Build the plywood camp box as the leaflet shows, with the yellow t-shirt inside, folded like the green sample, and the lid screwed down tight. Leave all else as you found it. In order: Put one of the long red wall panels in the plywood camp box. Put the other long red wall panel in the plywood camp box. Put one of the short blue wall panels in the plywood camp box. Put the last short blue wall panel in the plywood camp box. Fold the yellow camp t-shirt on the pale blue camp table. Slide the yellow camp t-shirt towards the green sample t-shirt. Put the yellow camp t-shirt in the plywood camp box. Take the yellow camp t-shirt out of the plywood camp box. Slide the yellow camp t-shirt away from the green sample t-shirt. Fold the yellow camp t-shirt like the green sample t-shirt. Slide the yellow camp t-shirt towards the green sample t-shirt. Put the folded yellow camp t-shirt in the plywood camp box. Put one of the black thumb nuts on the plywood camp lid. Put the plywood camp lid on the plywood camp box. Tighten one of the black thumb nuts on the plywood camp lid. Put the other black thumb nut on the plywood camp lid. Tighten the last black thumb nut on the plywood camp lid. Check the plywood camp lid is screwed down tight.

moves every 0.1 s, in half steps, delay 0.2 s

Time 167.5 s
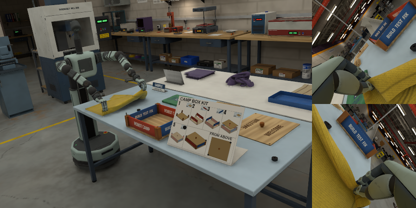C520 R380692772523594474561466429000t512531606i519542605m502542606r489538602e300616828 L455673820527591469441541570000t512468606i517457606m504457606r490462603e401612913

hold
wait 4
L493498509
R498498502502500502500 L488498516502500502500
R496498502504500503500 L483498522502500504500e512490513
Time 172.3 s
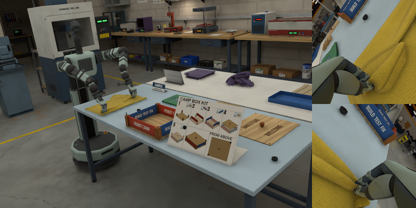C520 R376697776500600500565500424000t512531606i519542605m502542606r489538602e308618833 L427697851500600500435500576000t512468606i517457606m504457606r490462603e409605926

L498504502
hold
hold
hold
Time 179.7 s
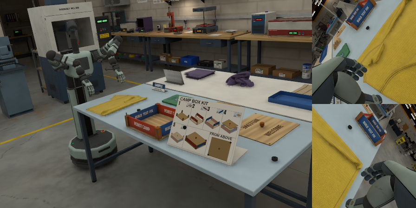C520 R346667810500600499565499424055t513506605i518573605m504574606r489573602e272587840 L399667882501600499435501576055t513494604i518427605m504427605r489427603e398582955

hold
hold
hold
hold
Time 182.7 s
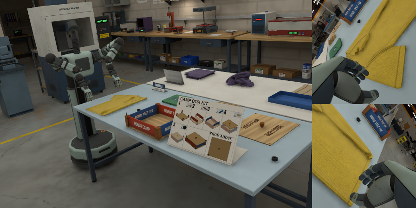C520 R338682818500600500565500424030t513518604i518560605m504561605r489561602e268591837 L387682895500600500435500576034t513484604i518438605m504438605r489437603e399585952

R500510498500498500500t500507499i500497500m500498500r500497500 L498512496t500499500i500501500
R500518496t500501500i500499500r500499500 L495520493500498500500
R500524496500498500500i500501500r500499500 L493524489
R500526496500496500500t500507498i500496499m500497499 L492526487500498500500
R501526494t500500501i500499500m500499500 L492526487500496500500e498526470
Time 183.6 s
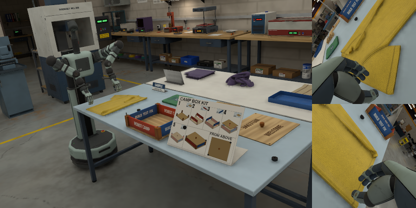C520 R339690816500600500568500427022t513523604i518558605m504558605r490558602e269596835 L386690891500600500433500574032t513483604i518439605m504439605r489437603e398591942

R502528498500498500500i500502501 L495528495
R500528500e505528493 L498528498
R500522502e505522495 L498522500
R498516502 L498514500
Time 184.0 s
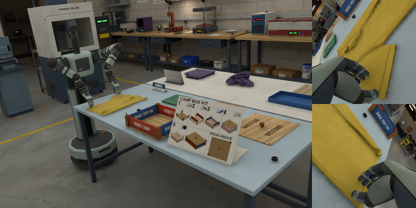C520 R339696815500600500569500427022t513522604i518558606m504557606r490558602e271600834 L385696889500600500431500573032t513483604i518439605m504439605r489437603e397596937

L498508502
hold
Rm500501499
hold
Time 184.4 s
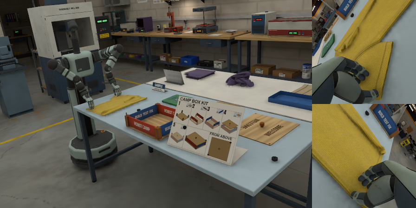C520 R339700815500600500569500428023t513522604i518558606m504557606r490558602e271603833 L385700888500600500431500573031t513483604i518439605m504439605r489437603e398599936

Li500499500m499499500
hold
Lm499499501
R500502500 Lm500499501
R500504500
hold
Rm500500501
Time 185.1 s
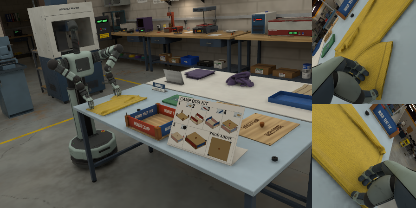C520 R339700815500600500569500428023t512521604i518557605m504558605r490558602e271603833 L385700888500600500431500573032t512483604i518439605m503439605r489437603e398599936

Ri500501500 Lt500500501
hold
Rt500501500i500499500m500499500r500498500 Lt500499500i500501500m500501500r500503500
Rt500505500i500496500m500496500r500495500 L500504500t500495500i500504500m500505500r500506500
R500502500m500495500r500495500 L502504500t500494500
R502502498i500495500r500495500 L504502498i500504500m500505500r500506499
Rt500504500i500495500m500495500r500495500 L504502498t500494499i500504500m500505500r500506499
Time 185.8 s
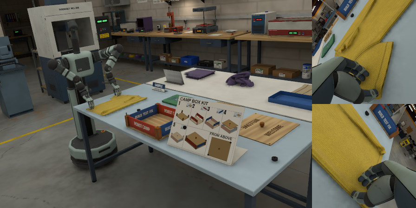C520 R340700815500600500569500428019t513524604i518555605m504555605r490555602e271603833 L385700888500600500431500573028t512481605i518441605m503441605r489441603e398599936

R502502500t500504500i500495500m500496500r500495500 L504502498t500494499i500504500m500505500r500506500
R502502498t500504500i500495500m500496500r500495500 L504502498i500504500m500505500r500505500
R502502498t500504500i500495500m500495500r500495500 L504502498i500504500m500505500r500505500
Rt500504500i500495500m500496500r500495500 L502502500t500497500i500503500m500504500r500505500
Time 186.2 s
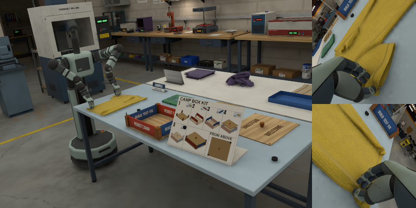C520 R340700814500600500569500428009t513528604i518549605m504550605r489549602e272603834 L386700887500600500431500573015t512475604i517446605m503447605r489448602e398599936

R500502498t500505500i500495500m500495500r500494500 L502502500t500497500i500503500m500504500r500505500
R502502498t500505500i500494499m500495500r500494500 L504502498t500497500i500503500m500504500r500505500
Rt500506500i500494499m500495500r500495500 Lt500496500i500503500m500504500r500505500
Ri500494499m500495500 Li500503500m500504500r500505500
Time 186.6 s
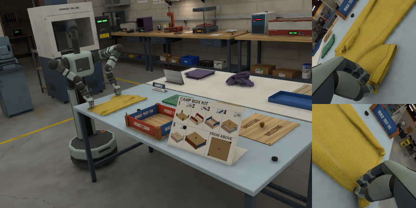C520 R341700813500600500569500428001t513531605i518544606m504544605r489543603e272603834 L386700886500600500431500573007t512472604i517451605m503453605r489454602e398599936

Rt500507498i500497499m500498499 Lt500496500i500503500m500504500r500505500
Rt501517494i499491496m500495497 Lt500495500i500503500m500505500r500504500
Rt502525490i498487494m500493496 Li500504500m500505500
Rt502528488i498486494m501492496 Lt500494500i500504500m500505500
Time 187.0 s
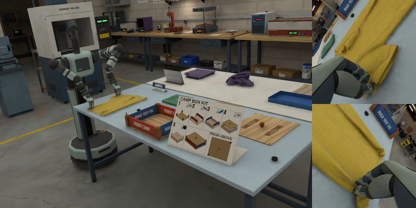C520 R341700813500600500569500428000t513531606i518542605m503542606r489539603e273603834 L387700886500600500431500573001t512469605i517454605m503457605r489460602e398599936

Lt500498500i500505500
Lt500498499i500505499m501502499
L498504504t500495499i500503499m501503499
Lt501485496i499505498m501505498
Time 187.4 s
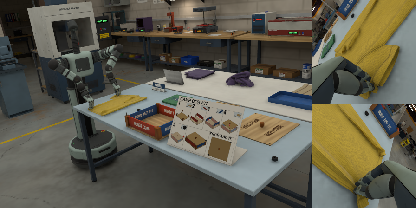C520 R341700813500600500569500428000t512532606i517541605m505540605r489539603e273603834 L387699886500600500431500573000t512469606i518457606m503460606r489462602e398599936

Lt502477492i499509496m501507497
L498502504t503472488i499513494m501509495
R498498500 L500494502t503472488
R498494500 L504482498500498500500
R500488500 L507466493
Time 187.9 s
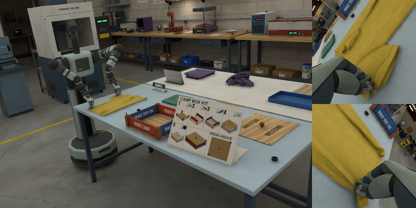C520 R341700813500600500569500428000t512533605i517541605m505541605r489539603e273603834 L387699886500600500431500573000t512469606i516458605m503460606r489462602e398599936

R502482498 L509456491
R504480498 L515454488
R503484496 L518458484
R505486495 L521464477e501488512
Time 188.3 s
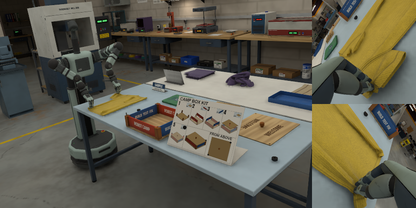C520 R341697812500600500569500428000t512533605i517541605m505541605r489539603e272602834 L389692884500600500431500572000t511469606i515458605m502461606r489462602e397594938

R507486493 L525468473e501492510
R509486493 L529470472e499494506
R509488493 L529472472e498496502
R509490493 L529476470e498498498
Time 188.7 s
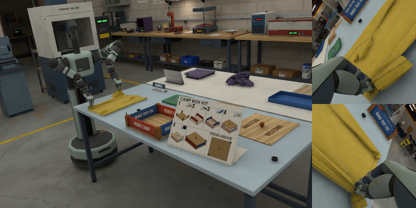C520 R343695811500600500569500428000t512533605i517541605m505541605r489539603e272601834 L394685879500600500431500572000t511469606i515458605m502461606r489462602e397590941

R509492493 L530480468e497502492
R509492491 L532484468e499506492
R509492491 L532486468
R507494491 L532490468
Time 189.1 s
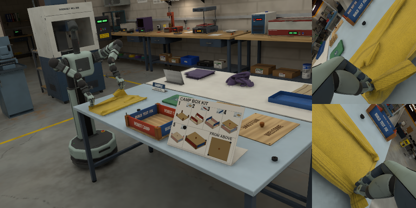C520 R345693809500600500569500428000t512533606i517541605m505541605r489539603e274600835 L401680872500600500431500572000t511469606i515458605m502461606r489462602e397589942

R507496491 L532494468
R509498491 L532496468
R511498493 L534496466
R509498493 L534500468
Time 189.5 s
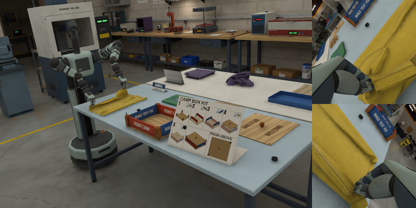C520 R347692806500600500569500428000t512533605i517541605m505541605r489539603e275600835 L408678864500600500431500572000t511469606i515458605m502461606r489462602e396590939

R509500493 L532506468
R509502491 L532508468
R507504491 L528510468
R505502493 L523510477
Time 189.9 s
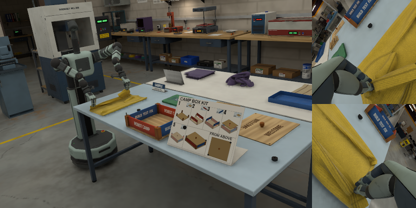C520 R350692804500600500569500428000t512533605i517541605m505541605r489539603e277601836 L416679856500600500431499572000t511469606i515458605m502461606r489462602e395593935

R504500498 L516508484
R502500500 L509504493
hold
R498498502
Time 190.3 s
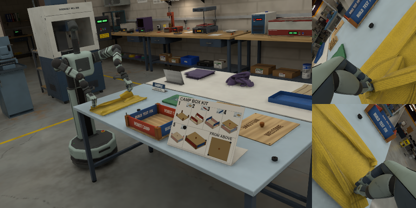C520 R351693803500600500569500428000t512533605i517541605m505541605r489539603e279602836 L420681851500600500431500572000t511469606i515458605m502461606r489462602e393598930

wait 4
L500498504
hold
hold
hold
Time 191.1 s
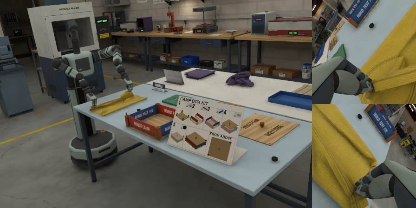C520 R351693802500600500569500428000t512533606i517541605m505541605r489539603e279602836 L421681851500600500431500572000t511469606i515458605m502461606r489462602e393598930

R502500498 L502504498
R505502495 L507510493
R509506491 L511518489
R513508488 L514520486
R514506486 L516524486
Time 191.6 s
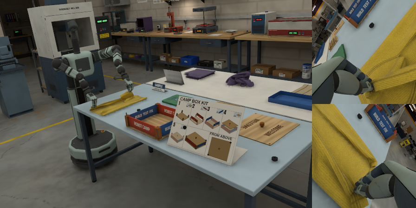C520 R352693802500600500569500428000t512533606i517541605m505541605r489539603e280603836 L422682850500600500431500572000t511469606i515458605m502461606r489462602e393600929

R512504486 L514524486500500498500
R513506488500500500500 L512524486
R513506488 L512524486
R511504489 L511520491
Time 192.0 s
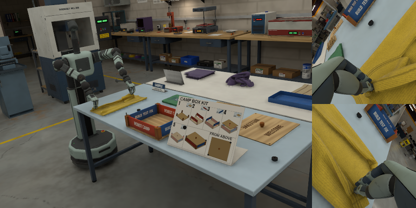C520 R355695798500600500569500428000t512533606i517541605m505541605r489539603e283605837 L425688847500600500431500572000t511469606i515458605m502461606r489462602e391606925

R507502493 L505514493
R504498498 L502506500
hold
L498498504
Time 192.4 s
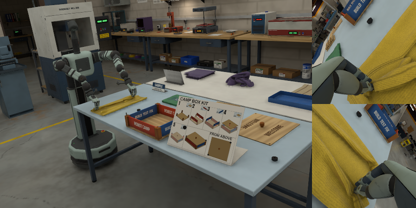C520 R357696796500600500569500428000t512533605i517541605m505541605r489539603e286608837 L428692844500600500431500572000t511469606i515458605m502461606r489462602e389612921

hold
hold
R500504500 L502506500
R502506498 L504510498500500502500
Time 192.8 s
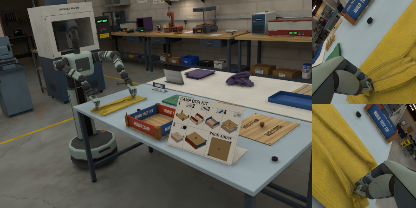C520 R357696796500600500569500428000t512533605i517541605m505541605r489539603e286608837 L428692844501600500431500572000t511469606i515458605m502461606r489462602e389612921

R502504498502500500500 L502508500
L500500502
R498498504
hold
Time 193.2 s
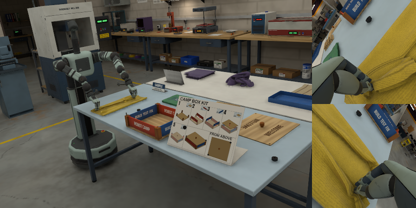C520 R358697795500600501569501428000t512533605i517541605m505541605r489539603e287609838 L428694843499600500431499572000t511469606i515458605m502461606r489462602e388614920

hold
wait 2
R500498500498500498500t503523490i499490495m499496497r500502500 L500500502498500498500t504475490i502511495m502505496r500498500
R500498500496500497500t501508496i500502500m499506500r500507500 L502498500496500497500t503491496i502500499m501495499r500493500
R502498498494502497500t500491499i500516501m499517501r499519500 L502498500495500495500t501508499i502486500m501480502r499482501
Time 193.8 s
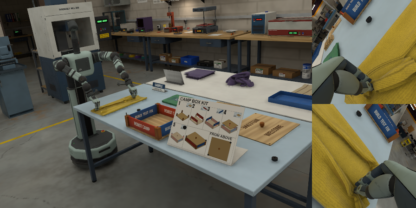C520 R358697795500600501569501428000t512533605i517541605m505541605r489539603e287609838 L429694843500600500431499572000t511469606i515458605m502461606r489462602e388614920

R503498496493502495500t500484500i498520501m499519501r500520500 L504498498493500495500t500516499i499483500m501483500r500482500
R503498496493500493500t501480500i499518500m500515500 L506498497493502493500t500519499i500482499m501487499
R503498496491500493500t500489500i499510499m500507499r501508500 L504498498493502493500t500511500i500491500m501492499r501492499
R503498496491500495500 L504498498493500493500t500504500i500497500m500495499r501495500
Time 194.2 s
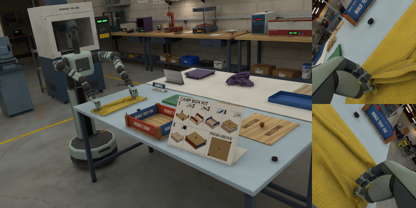C520 R359697794503600497569496427014t512527605i519552606m504555606r489554603e287610837 L429694842503600497431504572014t513473605i518447606m503446607r489447603e389614921

R504498498493500493500i499500500 L503498496493500493500r500496500
R503496496493500493500t500501500 L504498498493500495500i500501500
R503496496493500493500t500501500 L503498496493500495500
R505498495493500493500 L503498496493500493500
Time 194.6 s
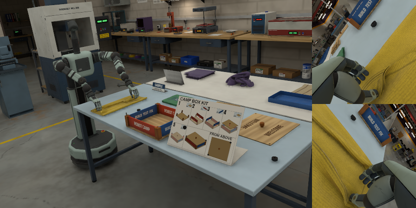C520 R360697792508599491568488428033t512516605i518562605m504562605r490562602e286610837 L431694841508599492432512572033t513483604i518438606m503439605r490439602e389615922

R505498495493500495500 L504498498493500493500
R504498498496500497500 L502496500493500495500
R502498500496500497500 L502496500496500497500
R500498500
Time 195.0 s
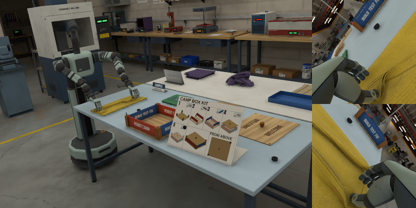C520 R361697791513598486567482429032t513517605i517561606m504562605r490562603e285611836 L432694839513598487433518571032t513483604i518438605m503438605r489438602e390615922

hold
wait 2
L498498502
R498490502e494504499 L498492502
R498476502 L498478502
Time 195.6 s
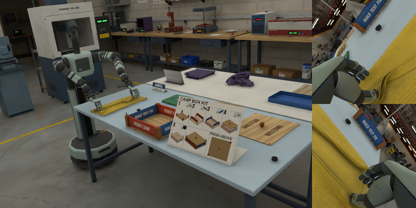C520 R362697790514598485567479429032t513517605i517561606m504562605r490562603e285612836 L433694839514598485433521571032t513483604i518438605m503438605r489438602e390616922

R497458504500498500500 L497460504
R493440511502498500500 L489446509500498502500e505466511
R488432518506498503500 L482436516505498505500e506458515
R483434522509500507500 L471440524509500509500
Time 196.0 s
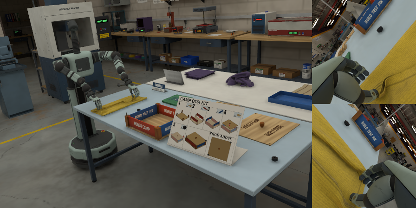C520 R362692790514598485568479429032t513517605i517561606m504562605r490562603e283609836 L432690838514598485433521571032t513483604i518438605m503438605r489438602e390612923

R479436527509500511500 L465442528509500509500
R479438529509500511500 L463446529509500509500
R479438527509500511500 L463446529511500511500
R479440527511500511500 L463446529511500511500
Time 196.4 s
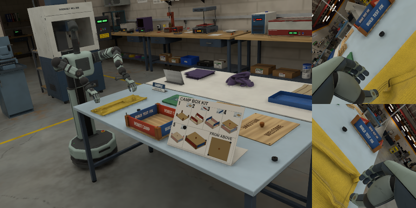C520 R358679795510599490569486429032t513517605i517561606m504562605r490562603e279598837 L427677843509599490431514572032t513483604i518438605m503438605r489438602e392601927

R481446524509500509500 L467452526509500509500
R486458520507500507500 L474462521507500507500
R491474513 L484476514505500505500
R497488504502500502500
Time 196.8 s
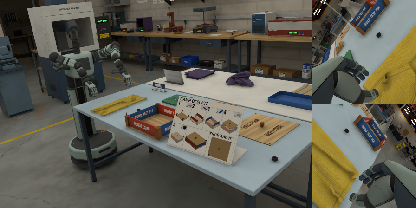C520 R354666800503600498569497428032t513517605i517561606m504562605r490562603e275589840 L419666849502600497431504572032t513483604i518438605m503438605r489438602e391591931

hold
hold
L498498502
B499498502
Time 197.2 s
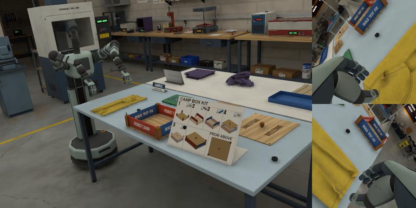C520 R353663802501600500569500428032t513517605i517561606m504562605r490562603e275586840 L417663850500600499431500572032t513483604i518438605m503438605r489438602e390588932

B498494506
B497487513
B496479520
B494472527
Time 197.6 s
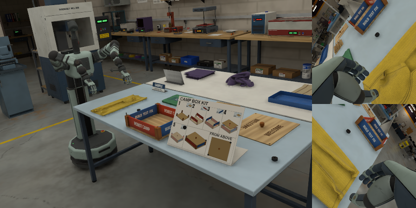C520 R353663802500600500570500429032t513517605i517561606m504562605r490562603e274586840 L417663851500600499430500572032t513483604i518438605m503438605r489438602e389588933

R494500499 B493466532
B492460538
B491454545
B490449550
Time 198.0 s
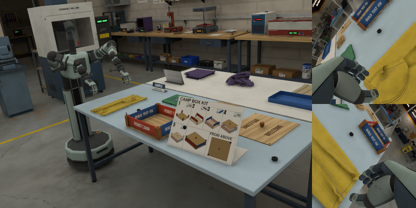C520 R354663802500600500575500434032t513517605i517561606m504562605r490562603e273586834 L414663855500600499425500566032t513483604i518438605m503438605r489438602e380588935

B489445554
B488440558
B488437561
B488434563
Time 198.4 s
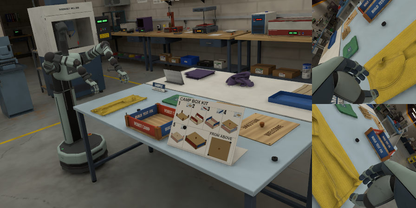C520 R357663802500600500584500446032t513517605i517561606m504562605r490562603e272586822 L408663864500600499416500554032t513483604i518438605m503438605r489438602e363588938

B488432565
B488432566
B488431567
B488432566
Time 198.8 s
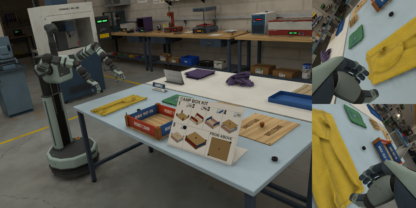C520 R359663803500600500593500463032t513517605i517561606m504562605r490562603e273586806 L398663873500600499407500538032t513483604i518438605m503438605r489438602e340588937

B488433565
B488435563
B489438560
B489441557
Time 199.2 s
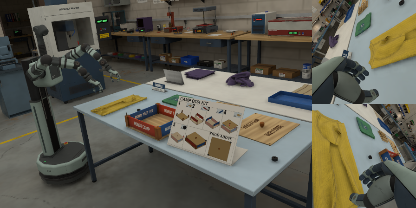C520 R363663804500600500598500482032t513517605i517561606m504562605r490562603e277586790 L387663881500600499402500518032t513483604i518438605m503438605r489438602e317588932

B489444554
B490450549
B491455545
B492461538
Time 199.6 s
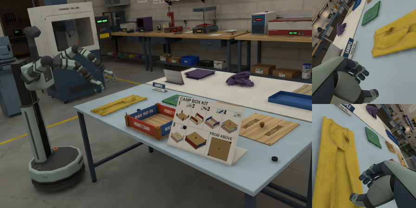C520 R365663806500600501600500500032t513517605i517561606m504562605r490562603e283586777 L375663885500600500400500501032t513483604i518438605m503438605r489438602e298588923

B493466533
B494472527
B495479520
B497487513
